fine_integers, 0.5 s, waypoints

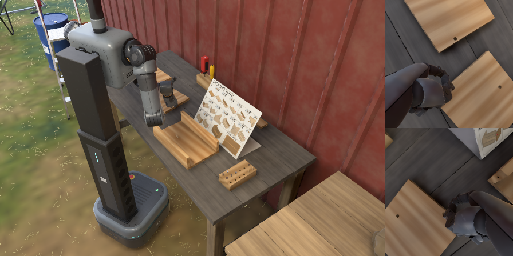R 404 -87 875, 39 74 -55, 10 -62 -78, 0, tips 35 77 94, 30 110 121, 6 40 65, -13 38 60. L 458 118 875, -4 -84 -54, -39 -48 78, 0, tips 35 -78 94, 29 -109 121, 6 -40 65, -13 -38 59. Base. Camera -908 -1074 2048, 64 39 -66, 51 -86 -1
40362,-8744,87488,-21898,1031,-4974,0,3497,7734,9439,2953,11002,12055,560,4033,6472,-1302,3759,5957,45825,11785,87459,20974,-4584,1907,0,3510,-7754,9431,2945,-10933,12095,560,-4034,6464,-1302,-3766,5946,0,0,0

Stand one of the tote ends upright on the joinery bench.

41507,-9123,88487,-21900,1128,-4769,0,3540,7697,9502,2988,10973,12099,560,3995,6480,-1282,3763,5948,46890,11541,88410,21010,-4476,1678,0,3571,-7718,9480,2973,-10890,12119,560,-3992,6484,-1285,-3777,5950,-1,0,-3
